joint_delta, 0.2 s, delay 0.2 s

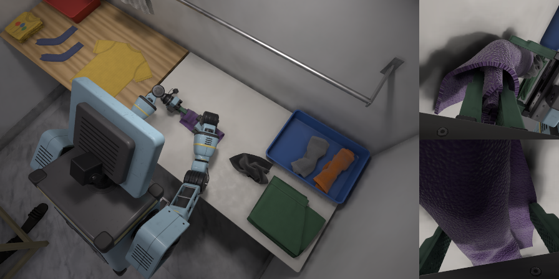R joints 64 -12 -23 58 29 -89 -60, 568 46 22, 1 42 -91, -100 4 1, 91. L joints 52 11 -7 68 71 -88 -163, 567 133 41, 9 -85 -52, 16 -50 85, 14. Torso joints 447. Base. Camera 202 -385 1267, 25 25 -94, 61 -79 -5

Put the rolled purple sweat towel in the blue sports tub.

R500500500499500500500496 L500500499501499500499496 B500500500
